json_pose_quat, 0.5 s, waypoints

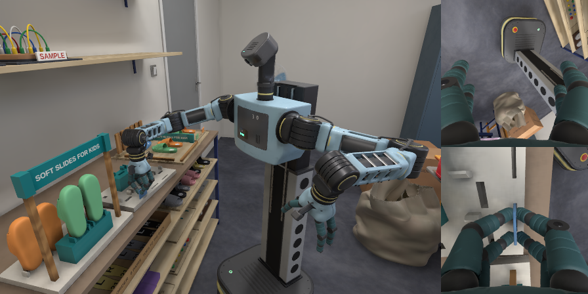R 536 -163 54, -2 0 -100, -63 78 1, 0, tips 19 -7 131, 19 7 131, -19 8 130, -19 -6 130. L 242 414 137, -13 -37 -92, 6 -93 36, 112, tips 19 66 131, 19 -66 131, -19 -66 131, -19 66 131. Base. Camera 735 791 594, -48 -80 -37, -85 52 -2
{"right": {"position": [0.536, -0.163, 0.054], "rotation": [0.008, 0.331, -0.944, -0.003], "gripper": 0.000, "thumb": [0.019, -0.007, 0.131], "index": [0.019, 0.007, 0.131], "middle": [-0.019, 0.008, 0.130], "ring": [-0.019, -0.006, 0.130]}, "left": {"position": [0.242, 0.414, 0.137], "rotation": [0.186, 0.980, 0.019, -0.072], "gripper": 0.112, "thumb": [0.019, 0.066, 0.131], "index": [0.019, -0.066, 0.131], "middle": [-0.019, -0.066, 0.131], "ring": [-0.019, 0.066, 0.131]}, "base": [0.000, 0.000, 0.000]}

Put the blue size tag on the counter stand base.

{"right": {"position": [0.536, -0.163, 0.045], "rotation": [0.013, 0.331, -0.944, -0.001], "thumb": [0.019, 0.007, 0.123], "index": [0.019, -0.014, 0.119], "middle": [-0.019, -0.012, 0.119], "ring": [-0.019, 0.014, 0.119]}, "left": {"position": [0.243, 0.414, 0.137], "rotation": [0.185, 0.980, 0.019, -0.073]}}
